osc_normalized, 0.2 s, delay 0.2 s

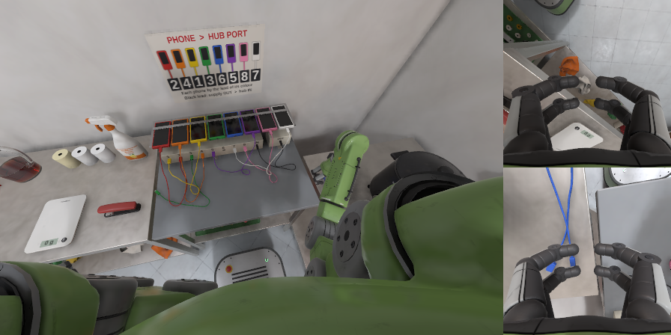R 380 -408 57, 0 1 -100, 11 99 1, 19, tips 18 -18 131, 18 17 130, -18 18 130, -18 -18 130. L 176 552 105, 0 1 -100, -71 71 0, 21, tips 18 18 131, 18 -18 130, -18 -19 130, -18 19 131. Base. Camera 100 -18 735, 52 -11 -85, -20 -98 0

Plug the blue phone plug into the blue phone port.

[-0.001, 0.002, 0.002, 0.000, 0.000, 0.000, 0.70, 0.000, 0.000, 0.000, 0.000, 0.000, 0.000, 0.000, 0.000, 0.000, 0.000, 0.000, 0.000, -0.002, 0.002, -0.001, 0.000, 0.000, 0.000, 0.68, 0.000, 0.000, 0.000, 0.000, 0.000, 0.000, 0.000, 0.000, 0.000, 0.000, 0.000, 0.000, 0.009, -0.065, 0.000]
